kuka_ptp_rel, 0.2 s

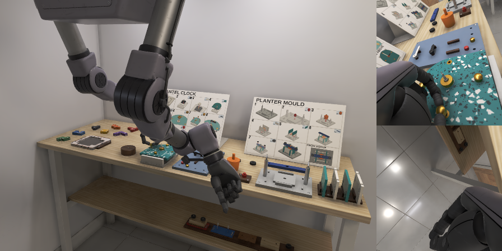R joints -31 -6 89 -40 -72 12, 89 -337 60, -71 -42 -57, 70 -32 -64, 0, tips 14 41 125, 21 51 126, 5 43 69, -11 41 61, -27 38 56. L joints 14 -4 62 32 -68 -69, 445 128 53, -15 -3 -99, -46 89 4, 3, tips 15 -33 109, 22 -57 109, 5 -44 67, -12 -42 59, -27 -39 54. Torso joints 790. Base. Camera -585 -497 511, 88 37 -28, 40 -92 2

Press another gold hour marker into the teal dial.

R: PTP_REL {A1 1.44, A2 -0.19, A3 2.48, A4 7.96, A5 -4.26, A6 -7.75}
L: GRIP(0.0)
